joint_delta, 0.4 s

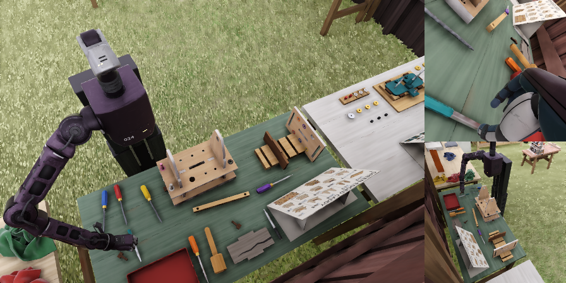R joints 43 64 -101 92 -35 10 67, 354 -232 65, 18 2 -98, 30 95 7, 15, tips 13 20 104, 13 59 105, 5 37 62, -8 33 55, -18 33 50. Torso joints 873. Base. Camera 694 -45 1300, -42 27 -87, 53 85 1

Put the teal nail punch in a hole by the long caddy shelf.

R131529885534542497167501t500499500i500501500m500499500r500500500l500500500 B500500500
